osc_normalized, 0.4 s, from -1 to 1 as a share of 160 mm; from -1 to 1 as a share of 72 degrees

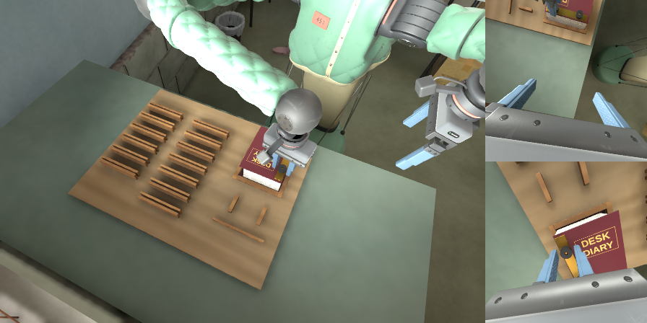R 723 149 927, 0 0 -100, 2 -100 0, 31. L 605 356 1075, 5 -24 -97, -98 -19 0, 110. Base. Camera 1087 260 1530, -45 -29 -85, -57 82 2

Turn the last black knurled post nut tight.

[0.000, 0.000, 0.000, -0.002, 0.000, 0.193, 1.00, 0.000, 0.000, 0.000, 0.000, 0.000, 0.000, -1.00, 0.000, 0.000, 0.000]
